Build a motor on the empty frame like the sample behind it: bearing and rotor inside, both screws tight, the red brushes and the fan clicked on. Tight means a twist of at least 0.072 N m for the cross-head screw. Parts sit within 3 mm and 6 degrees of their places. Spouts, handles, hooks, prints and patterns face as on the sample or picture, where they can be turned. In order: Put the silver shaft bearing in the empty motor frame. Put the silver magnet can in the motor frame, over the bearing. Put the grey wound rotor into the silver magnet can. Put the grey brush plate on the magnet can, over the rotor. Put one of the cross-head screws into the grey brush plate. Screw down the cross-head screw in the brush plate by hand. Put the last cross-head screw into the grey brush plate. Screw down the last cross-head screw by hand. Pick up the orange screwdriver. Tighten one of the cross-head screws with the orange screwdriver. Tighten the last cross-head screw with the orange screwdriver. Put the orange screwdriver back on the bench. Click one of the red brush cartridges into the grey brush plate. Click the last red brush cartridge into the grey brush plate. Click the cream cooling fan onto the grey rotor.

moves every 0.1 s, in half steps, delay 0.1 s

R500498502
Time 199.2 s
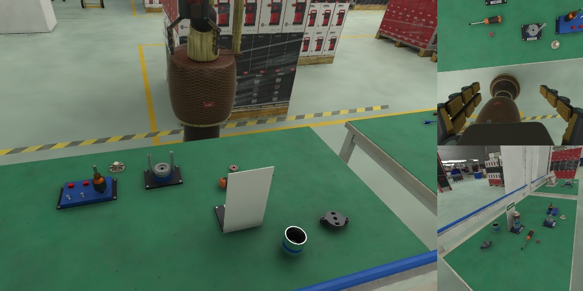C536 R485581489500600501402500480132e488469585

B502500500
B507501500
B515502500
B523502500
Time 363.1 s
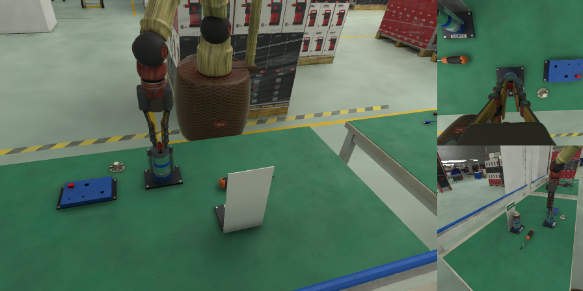C536 R462627423500600501403500474015e485490501

hold
hold
hold
R500500500
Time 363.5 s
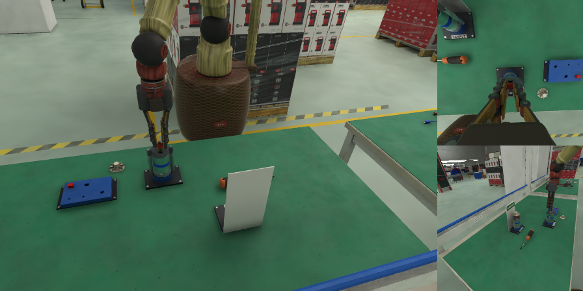C536 R462627424500600501403500474015e485489501

R500504502500502500500
R500510502
R502512502
R502514502
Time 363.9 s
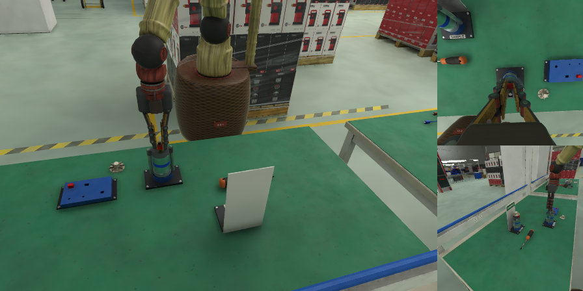C536 R462629423500600501403500475015e484491500

R502514502
R502520502
R502524502
R502530502
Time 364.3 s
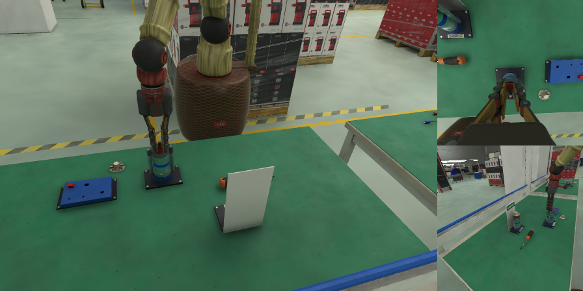C536 R462631423500600501403500475015e484492498

R502532502
R502528502
hold
hold
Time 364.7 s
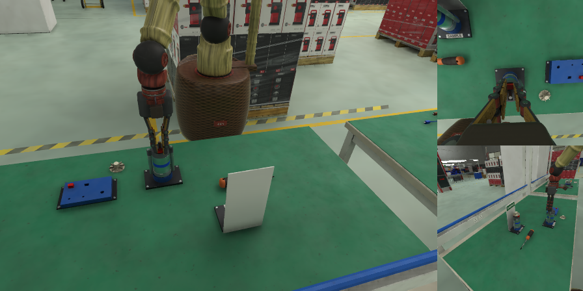C536 R462632423500600500403500475015e484493498

hold
hold
R502510504
R502498504
R502494504
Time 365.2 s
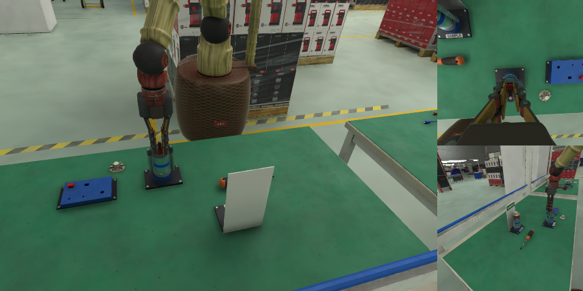C536 R462632423500600501403500475015e484492498

hold
hold
R502496502498500500512
hold
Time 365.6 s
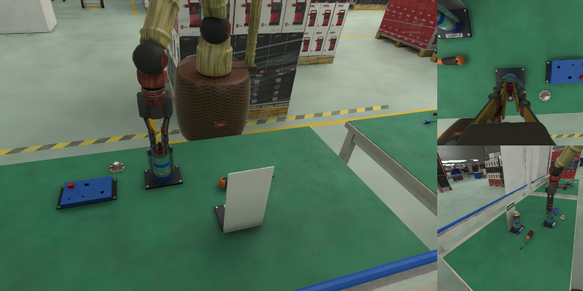C536 R462632423500600501403500475015e484492498

hold
hold
R502498502
hold
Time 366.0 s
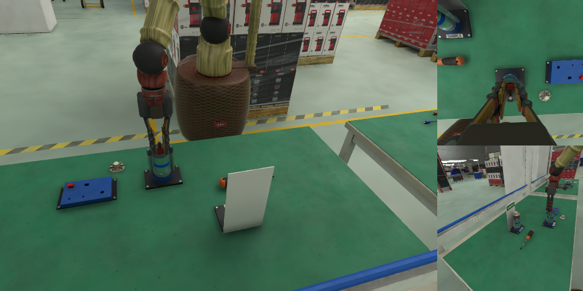C536 R462632423500600500403500475027e484492499

hold
hold
hold
R502476502
R500450502
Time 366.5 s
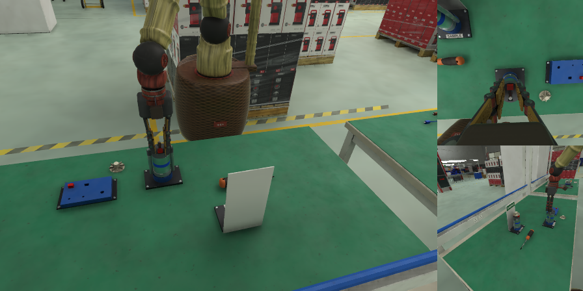C536 R462632423500600501403500475027e484492499

R496418502
R488404503
R468398498
R446410492
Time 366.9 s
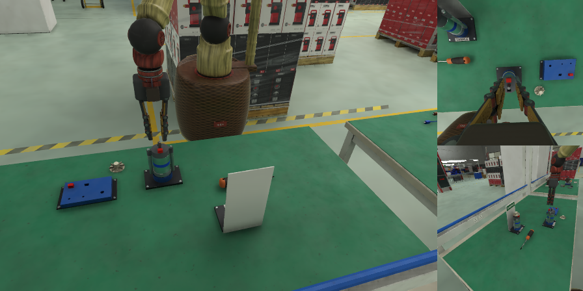C536 R459614423500600500403500475027e485485506

R421450486
R403494485
R397530486
R399544484
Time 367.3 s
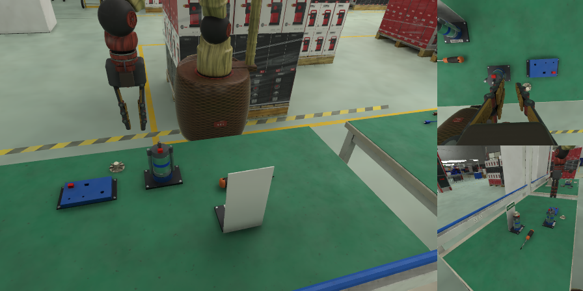C536 R444609420501600500403501475027e480486505

R403554487
R407558487
R409562487
R413564487
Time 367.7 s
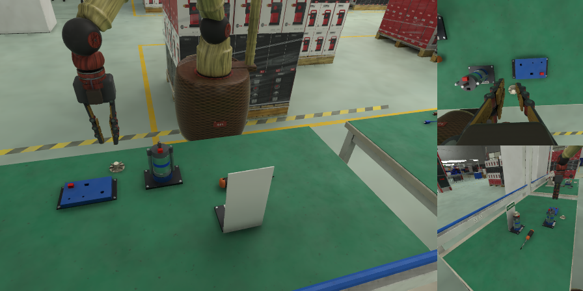C536 R422622416501600501403501475027e466498495

R413568487
R415570487
R417574488
R419574490498498502500
